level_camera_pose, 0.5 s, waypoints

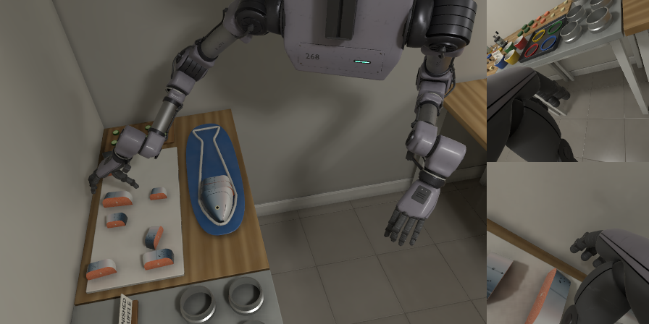R -513 936 913, 0 100 0, -100 0 -3, 96, tips 15 -25 117, 27 119 116, 5 120 117, -17 120 114, -42 114 95. L 369 878 665, 0 100 0, 73 0 68, 96, tips 15 12 123, 26 -105 124, 5 -106 125, -16 -106 122, -40 -102 103. Base. Camera 1027, -5 68 73, 100 8 0
R372734478500600500400500497096t500500500i500500500m500500500r500500500l500500500 L592719416500600500573500568096t500500500i500500500m500500500r500500500l500500500 B500500500

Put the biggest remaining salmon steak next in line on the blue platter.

R372749478500600500400500498096t500505502i499494504m500495504r501494504l501495504
